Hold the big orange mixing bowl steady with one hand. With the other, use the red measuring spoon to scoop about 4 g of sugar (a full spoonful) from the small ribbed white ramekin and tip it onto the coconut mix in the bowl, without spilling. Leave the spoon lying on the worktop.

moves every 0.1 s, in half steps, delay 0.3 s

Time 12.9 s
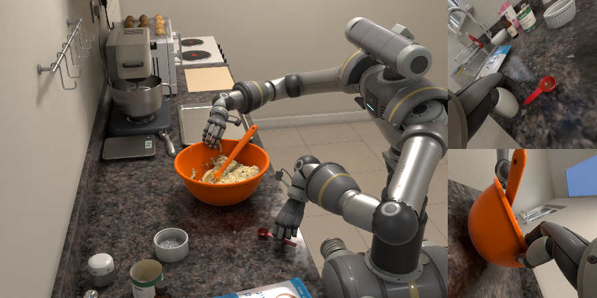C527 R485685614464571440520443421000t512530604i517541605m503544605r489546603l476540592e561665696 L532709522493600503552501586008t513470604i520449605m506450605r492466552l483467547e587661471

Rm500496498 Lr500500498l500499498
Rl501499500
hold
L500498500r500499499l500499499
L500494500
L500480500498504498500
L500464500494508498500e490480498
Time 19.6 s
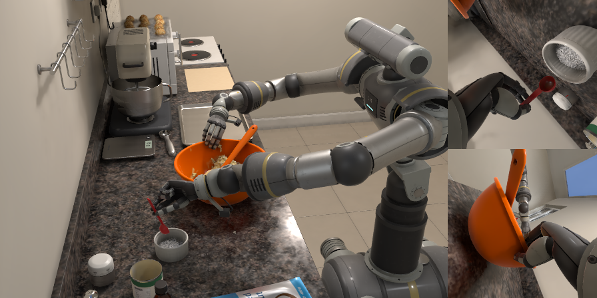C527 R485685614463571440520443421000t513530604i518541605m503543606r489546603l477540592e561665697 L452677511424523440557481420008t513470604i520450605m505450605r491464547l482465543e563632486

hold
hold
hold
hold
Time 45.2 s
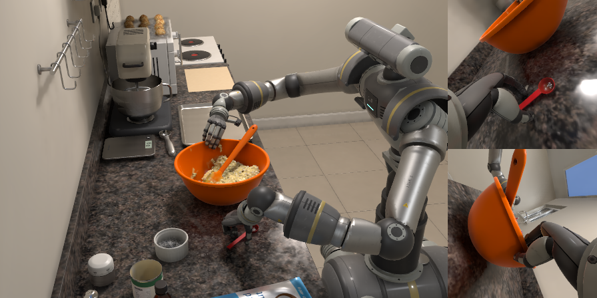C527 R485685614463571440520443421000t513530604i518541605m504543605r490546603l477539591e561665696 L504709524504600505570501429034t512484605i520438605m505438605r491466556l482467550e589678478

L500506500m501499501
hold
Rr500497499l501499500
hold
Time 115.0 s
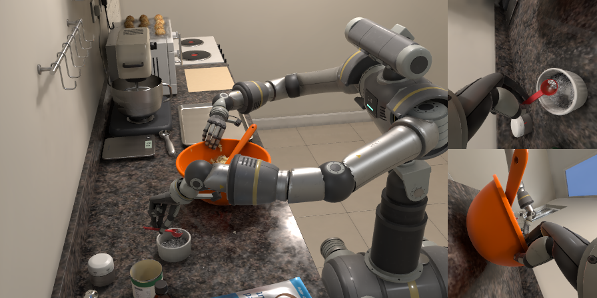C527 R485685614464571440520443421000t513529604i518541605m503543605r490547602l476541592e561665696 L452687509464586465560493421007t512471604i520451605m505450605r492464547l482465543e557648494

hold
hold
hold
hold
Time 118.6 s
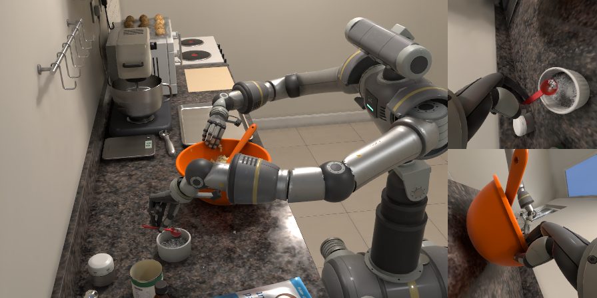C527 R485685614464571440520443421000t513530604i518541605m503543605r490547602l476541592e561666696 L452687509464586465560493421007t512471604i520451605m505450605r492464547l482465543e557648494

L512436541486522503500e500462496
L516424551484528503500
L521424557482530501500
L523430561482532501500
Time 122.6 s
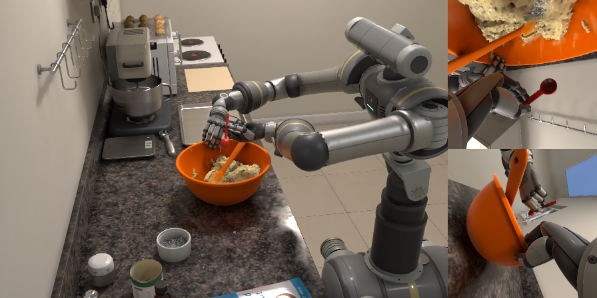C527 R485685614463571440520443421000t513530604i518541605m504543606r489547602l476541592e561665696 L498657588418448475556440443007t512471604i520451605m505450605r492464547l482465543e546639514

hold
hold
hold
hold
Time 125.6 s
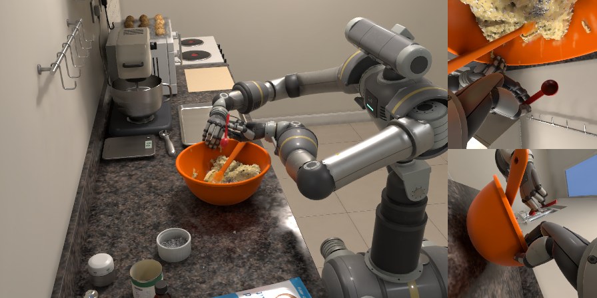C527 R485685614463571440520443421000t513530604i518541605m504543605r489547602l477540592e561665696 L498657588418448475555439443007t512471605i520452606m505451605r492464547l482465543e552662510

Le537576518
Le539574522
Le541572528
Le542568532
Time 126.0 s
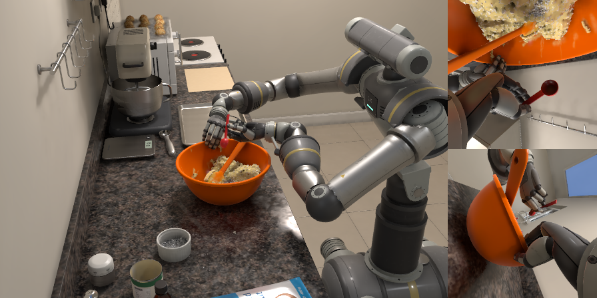C527 R485685614463571440520443421000t513530604i518541605m504543605r489547602l477540592e561665696 L498657588418448475555440443007t512471605i520452606m505451605r492464547l482465543e559679513

L494500492504498500500e529544523
L483496483508496498500e512516507
L468492467518494495500e502500498
L456488452526490495500
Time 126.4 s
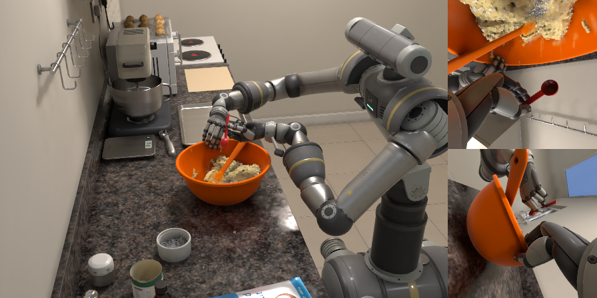C527 R485685614463571440520443421000t513530604i518541605m504543605r489547602l477540592e561666696 L497657587418449473556440442007t512471605i520452606m505451605r492464547l482465543e567692519

L447486440532488492500t503487496i498508497m500505498
L445484435534488490500
Rm500496498l500499500 L443484433534488490500
L443486431534486490500
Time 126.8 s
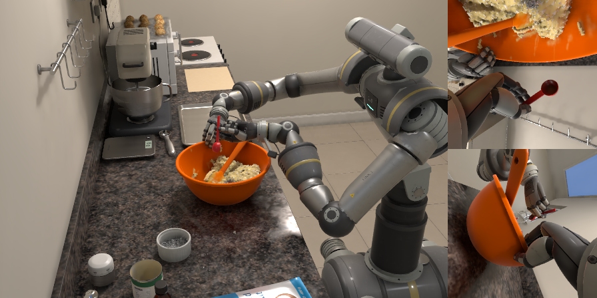C527 R485685614463571440520443421000t513530604i518541605m504543605r489547602l477540592e561665696 L488655577418458460557448436007t512471605i520452606m506451605r492464547l482465543e567692518

L444492427534486490500
L444496421532488492500
L446502415530488493500
L450508412530490493500
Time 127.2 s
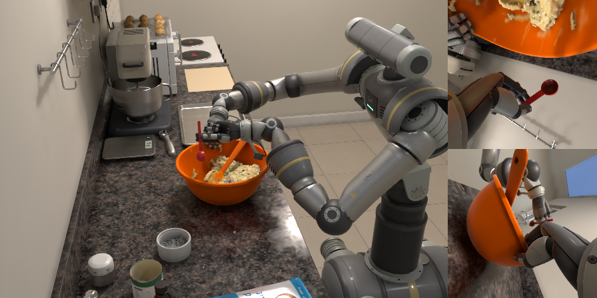C527 R485685614463571440520443421000t513530604i518541605m504543605r489547602l476540592e561665696 L476652561421477444561461431007t513471605i520452606m506451605r492464547l482465543e565689517

L454514412528490493500
L456518410526490493500
L458522410524490493500
L460528412524492493500
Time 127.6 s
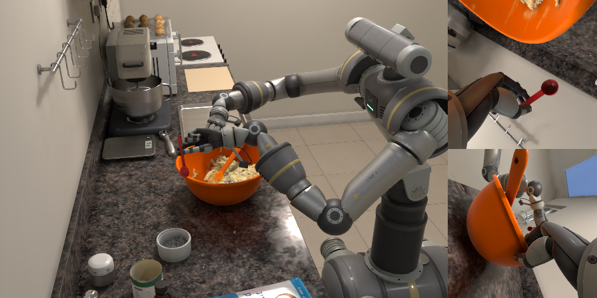C527 R485685614463571440520443421000t513530604i518541605m504543605r489547602l476540592e561665696 L465655542425495434565474429007t513471605i520452606m506451605r492464547l482465543e565687513

L464542420524492495500
L469558429520492495500
L476578449516494495500
L484590469512496497500
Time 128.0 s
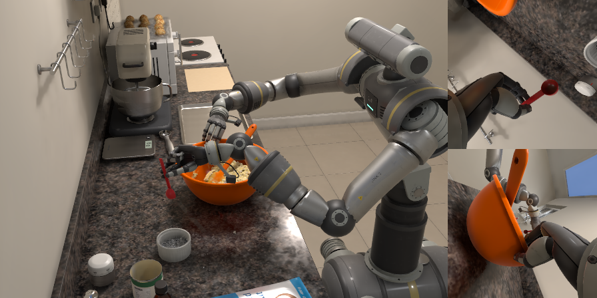C527 R485685614463571440520443421000t513530604i518541605m504543605r489547602l476540592e561665696 L455664520431513429569485430007t513471605i520452606m506451605r492464547l482465543e565685509

L493586486506496502500
L498570496500498504500
L500554500496500504500
L500540500494500504500
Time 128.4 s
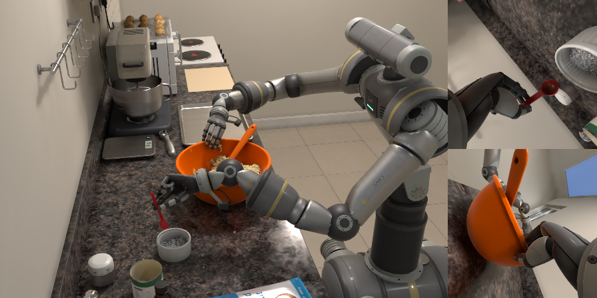C527 R485685614463571440520443421000t513530604i518541605m504543605r489547602l476540592e561665696 L452682514433519428571489431007t513471605i520452606m506451605r492464547l482465543e569690510

L500530504496500504500
L500522504
L502516506502506498500
L504510508506516492500
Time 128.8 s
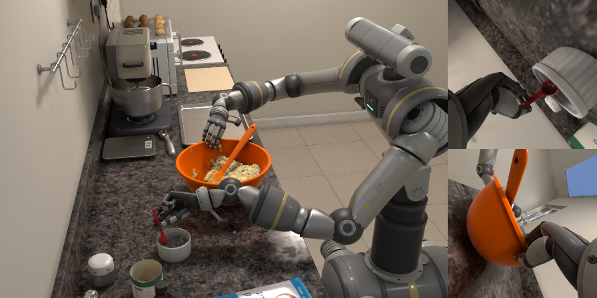C527 R485685614463571440520443421000t513530604i518541605m504543605r489547602l476540592e561665696 L452690515433515428572489431007t513471605i520452606m506451605r492464547l482465543e572694512

L506504510508524490500
L507502512509530488500
L510502510508534490500
Rt502510497i500497499l501499499 L514500505504536494500
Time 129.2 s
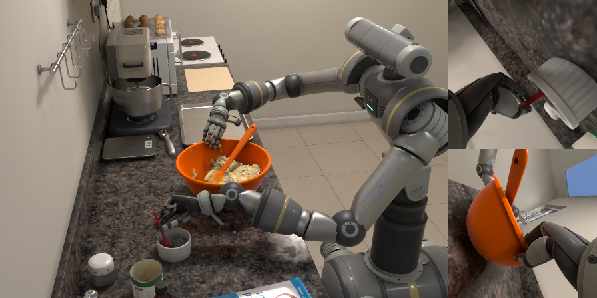C527 R485685614463571440520443421000t513530604i518541605m504543605r489547602l476540592e561665696 L453692517425522438561489422007t512471605i520452606m506451605r492464547l482465543e573692507

L516502501504532494500
L516502499504524492500
L514502495506508490500
L510502492509494484500
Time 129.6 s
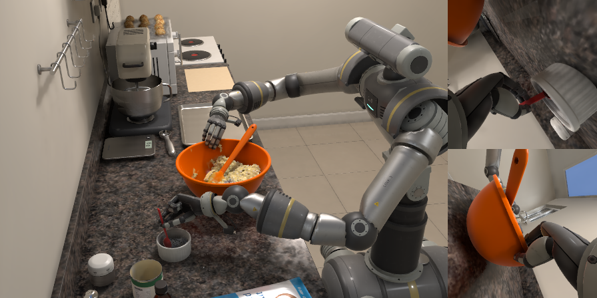C527 R485685614463571440520443421000t513530604i518541605m504543605r489547602l476539591e561665696 L456692518414528458540488409007t512471605i520452606m506451605r492464547l482465543e575682492

L504502492511486477500
L498502490513482473500
L494504490515486469500
L490504492516494467500
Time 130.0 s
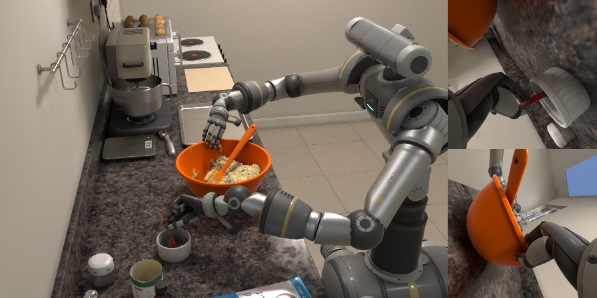C527 R485685614463571440520443421000t513530604i518541605m504543605r489547602l476539591e561665696 L458693517419540458542489410007t512471605i520452606m506451605r492464547l482465543e575679490

L488504493516498467500
L488502495516500467500
L488502495518500467500
L486500493518500467500
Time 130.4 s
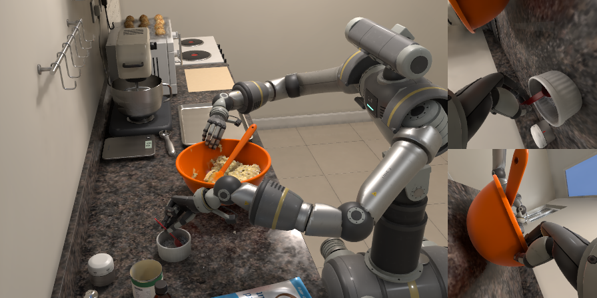C527 R485685614463571440520443421000t513530604i518541605m504543605r489547602l476539591e561665696 L456694515434562459545489411007t512471605i520452606m506451605r492464547l482465543e568673492

L486494491517500469500
L488488493515500471500
L490478492511500481500
L490470492
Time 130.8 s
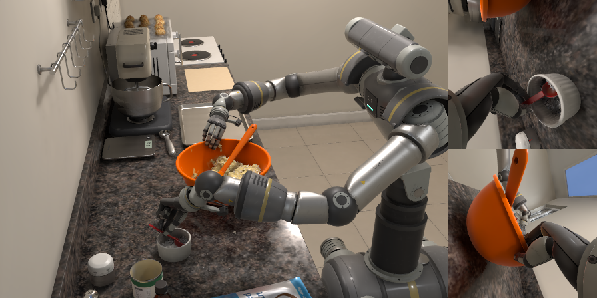C527 R485685614463571440520443421000t513530604i518541605m504543605r489547602l476539591e561665696 L454695514454583470542490410007t513471605i520452606m506451605r492464547l482465543e559665499

L492470492498500502500
L494476494496500504500
L496486496496500504500
hold
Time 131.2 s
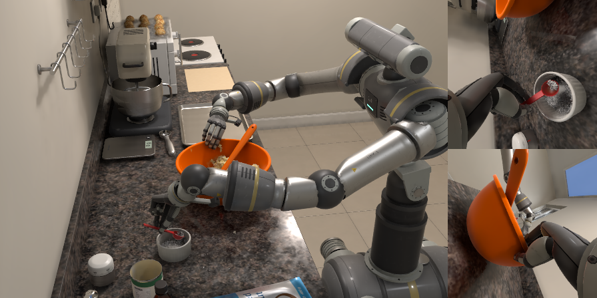C527 R485685614463571440520443421000t513530604i518541605m504543605r489547602l476539591e561665696 L452689513457586472541491409007t513471605i520452606m506451605r492464547l482465543e554658503

hold
hold
hold
hold
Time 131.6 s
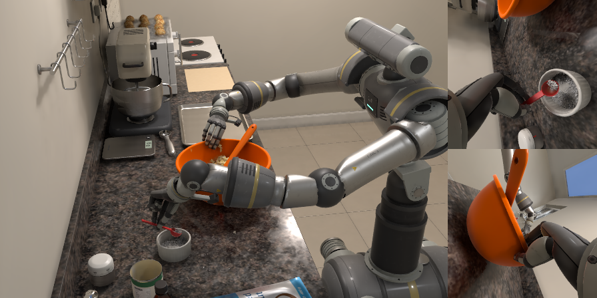C527 R485685614464571440520443421000t513530604i518541605m504543605r489547602l476539591e561665696 L451688512456585471541490409007t513471605i520452606m506451605r492464547l482465543e554658503

hold
hold
hold
hold
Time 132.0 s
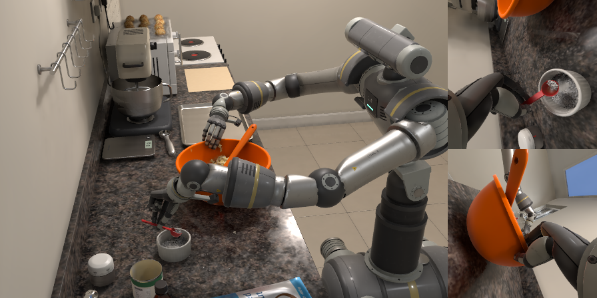C527 R485685614464571440520443421000t513530604i518541605m504543605r489547602l476539591e561665696 L451688512456585471541490409007t513471605i520452606m506451605r492464547l482465543e554658503

hold
hold
hold
hold
hold
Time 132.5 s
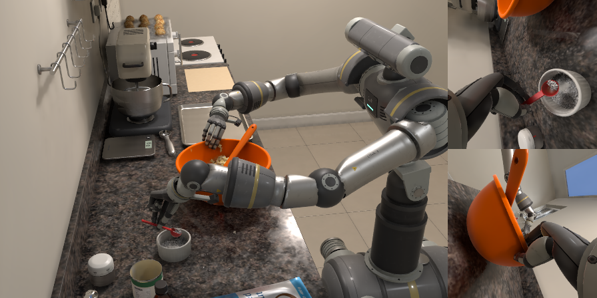C527 R485685614463571440520443421000t513530604i518541605m504543605r489547602l476539591e561665696 L451688512456585471541490409007t513471605i520452606m506451605r492464547l482465543e554658503

hold
hold
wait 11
Rt503510497i499496498
L500496500
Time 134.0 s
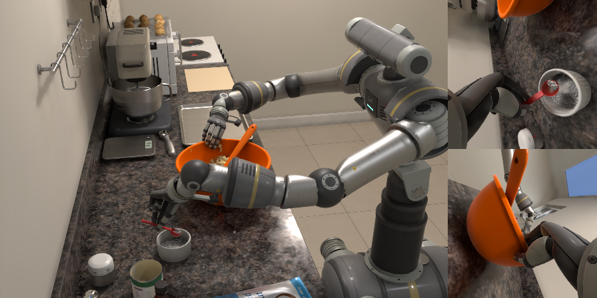C527 R485685614464571440520443421000t513530604i518541605m504543605r489547602l476539591e561665696 L451688512456585471541490409007t513471605i520452606m506451605r492464547l482465543e554658503

L502490504498502500500
L505480512496506500500
L507466522494510502500
L511450529492512502500
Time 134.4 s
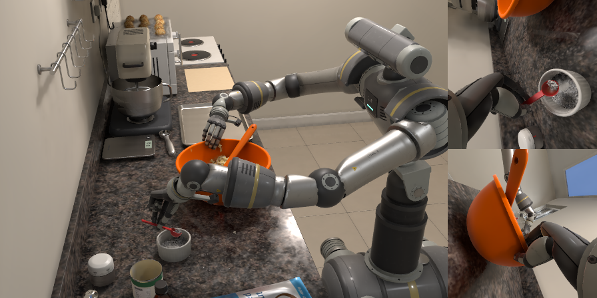C527 R485685614463571440520443421000t513530604i518541605m504543605r489547602l476539591e561665696 L452687512456585471541490409007t513471605i520452606m506451605r492464547l482465543e554657502

L516436539488516501500
L520426547484520503500
L522422551484522503500
L525428555484524503500
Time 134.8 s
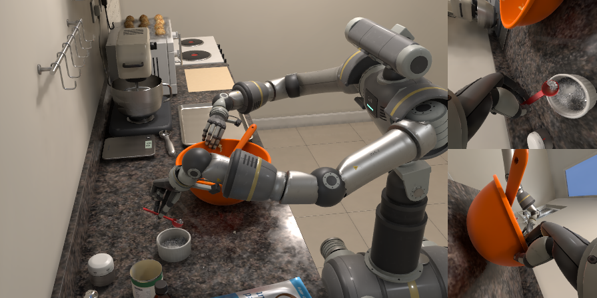C527 R485685614463571440520443421000t513530604i517541605m504543605r489547602l476539591e561665696 L454678517453583470534486407007t513471605i520452606m506451605r492464547l482465543e554655501

L529438567482526503500
L536452574480526503500
L540466580480528503500
L542480584480528503500
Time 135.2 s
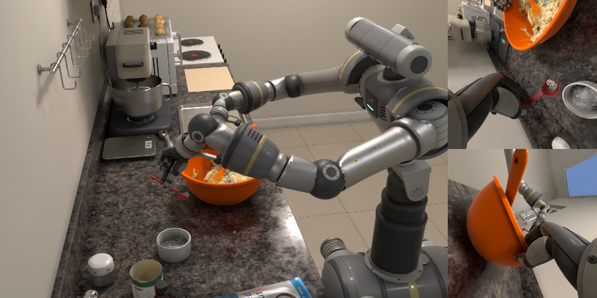C527 R485685614463571440520443421000t513530604i517541605m504543605r489547602l476539591e561665696 L460660531444577468516472405007t513471605i520452606m506451605r492464547l482465543e553649502

L544490586480528503500
L546496586480526503500e491492516
L546498584478526505500
L548498582479524511500
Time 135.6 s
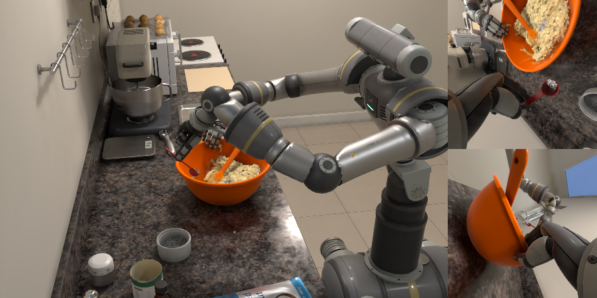C527 R485685614464571440520443421000t513530604i517541605m504543605r489547602l476539591e561665696 L469655550435570470497458409007t513471605i520452606m506451605r492464547l482465543e551648505

L548500580481518517500
L546502572483514523500
L541504558485510529500
L534504548487504531500
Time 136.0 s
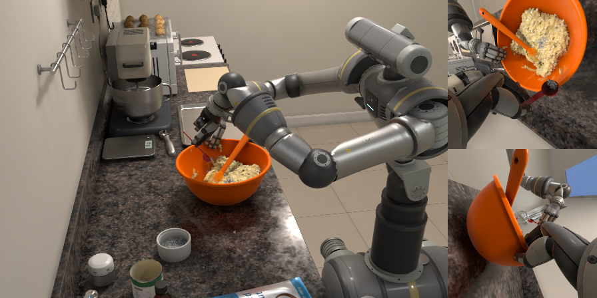C527 R485685614463571440520443421000t513530604i517541605m504543605r489547602l476539591e561665696 L478654566426561471486445418007t513471605i520452606m506451605r492464547l482465543e549647508

L530502541490502533500
L528502537490500533500
L525504529490500533500
L521506525492500534500
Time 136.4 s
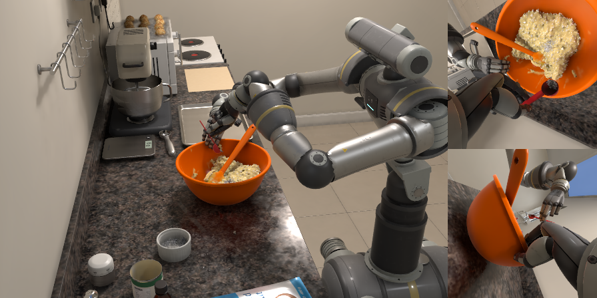C527 R485685614464571440520443421000t513530604i517541605m504543605r489547602l476539591e561665696 L487654579412537470497433426007t513471605i520452606m506451605r492464547l482465543e549649510

L519506519492500534500
L519506517490500535500
L517506513490500535500
Rl499500500 L515506511492500532500
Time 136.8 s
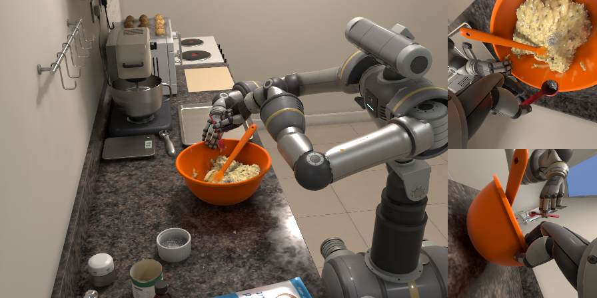C527 R485685614463571440520443421000t513530604i517541605m504543605r489547602l476539591e561665696 L491654584406514468513430430007t513471605i520452606m506451605r492464547l482465543e549652511

L512508507492500532500
L510508506490500535500
L508508502490500535500
L508508502492500532500
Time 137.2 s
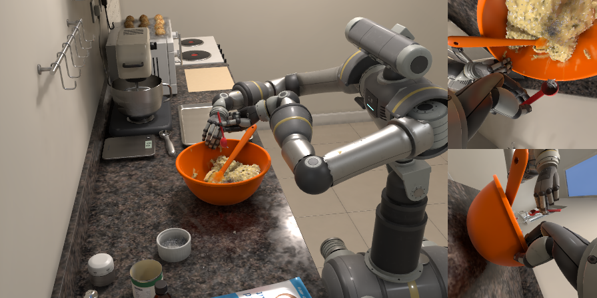C527 R485685614463571440520443421000t513530604i517541605m504543605r489547602l476540591e561665696 L495655587407484468533431436007t513472605i520452606m506451605r492464547l482465543e550656512

L508510502492500532500
L506508502491500528500e502508502
L504506502495500520500e500502502
L502504502497500512500
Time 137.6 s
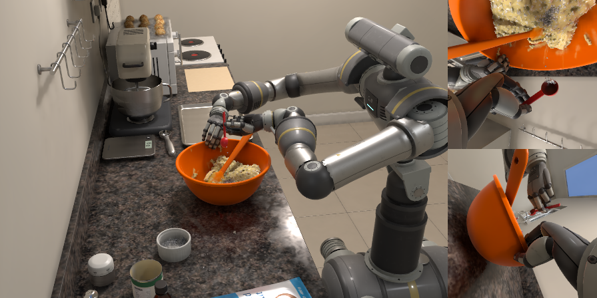C527 R485685614463571440520443421000t513530604i517541605m504543605r489547602l476540591e561665696 L497655588413462470548437440007t513472605i520452606m506451605r492464547l482465543e551659512

hold
L500500500
hold
Rt502510497l501499500
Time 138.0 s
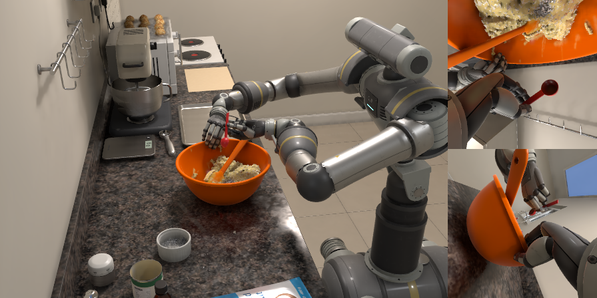C527 R485685614463571440520443421000t513530604i517541605m504543605r489547602l476540591e561665696 L498656588419450471557441442007t513472605i520452606m506451605r492464547l482465543e551660512

Lt502488496i499507497m499505498
hold
hold
hold
hold
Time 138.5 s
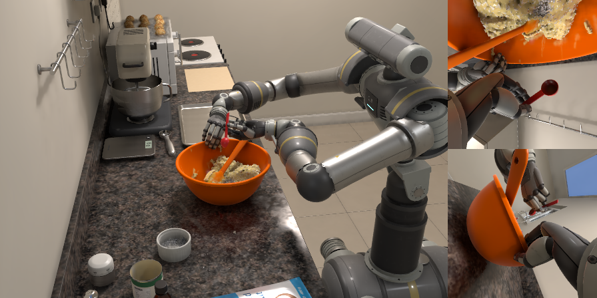C527 R485685614463571440520443421000t513530604i517541605m504543605r489547602l476539592e561665696 L498656588419450471557441442007t513472605i520452606m506451605r492464547l482465543e551660512

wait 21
L502500494502498496500
L501498488506498490500
L503498482511496481500
L507498474515494473500
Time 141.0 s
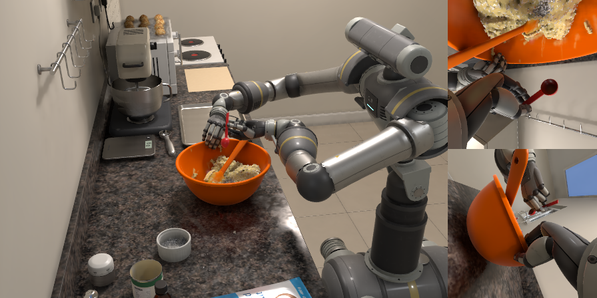C527 R485685614463571440520443421000t513530604i517541605m504543605r489547602l476539592e561665696 L498656588418451471556441442007t513472605i520452605m505451605r492464547l482465543e551660512

L509496470517494469500
L508496468516494467500
L508496468516494467500
L506496468516494467500
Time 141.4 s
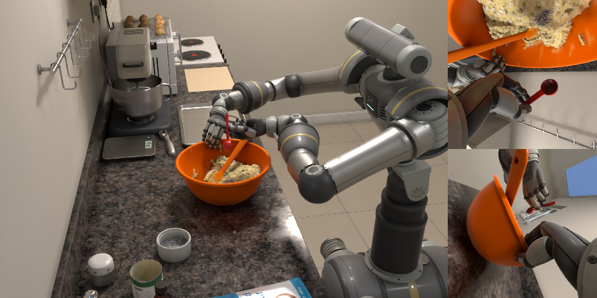C527 R485685614463571440520443421000t513530604i517541605m504543605r489547602l476539592e561665696 L499656582412470464547438438007t513472605i520452605m505451605r492464547l482465543e552660509

L506496466516494467500
L506494466516494467500
L504494466516494467500
L504496468516494467500
